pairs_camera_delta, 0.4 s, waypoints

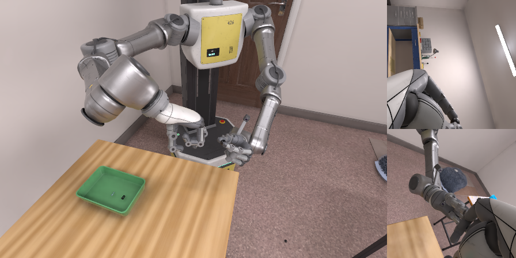R -15 52 524, 6 86 51, 96 -18 19, 10, tips 17 32 123, 18 70 124, 7 47 80, -11 43 72. L 82 38 528, -70 -23 -67, -46 -57 68, 0, tips 17 -39 134, 17 -62 135, 7 -49 68, -11 -47 60. Camera 1273, -1 -76 -64

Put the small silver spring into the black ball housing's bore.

R: position x=-149 y=+57 z=+34 rotation rx=+4.3 ry=+14.8 rz=+11.6 grip=-2 thumb thumb_x=+0 thumb_y=+2 thumb_z=+0 index index_x=+0 index_y=-2 index_z=+0 middle middle_x=+0 middle_y=+0 middle_z=+0 ring ring_x=+0 ring_y=+0 ring_z=+0 | L: position x=+0 y=+0 z=+0 thumb thumb_x=+4 thumb_y=-35 thumb_z=-17 index index_x=+7 index_y=+33 index_z=-18 middle middle_x=+0 middle_y=+0 middle_z=+0 ring ring_x=+0 ring_y=+1 ring_z=+0
